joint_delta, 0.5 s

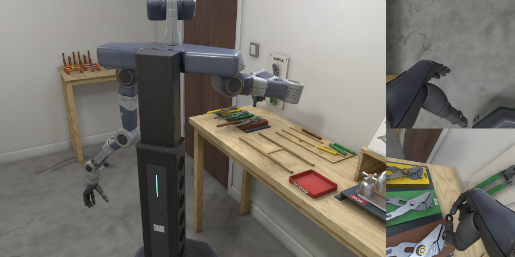R joints 51 77 -90 80 57 -56 35, 612 -269 949, -1 -1 -100, 100 3 -1, 6, tips 18 32 106, 18 61 108, 6 44 64, -10 42 58, -22 42 52. L joints 90 11 -5 32 2 -35 -7, 107 468 496, -9 -47 -88, -15 -87 48, 96, tips 15 12 123, 21 -106 124, 4 -106 125, -13 -107 122, -28 -104 102. Torso joints 615. Base. Camera -1187 -453 1612, 87 26 -41, 29 -96 0

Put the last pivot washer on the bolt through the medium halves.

R416463490427619586245494t500503499i501496498m500500500r500500500l501499501 L501500500499501501499500 B500500500
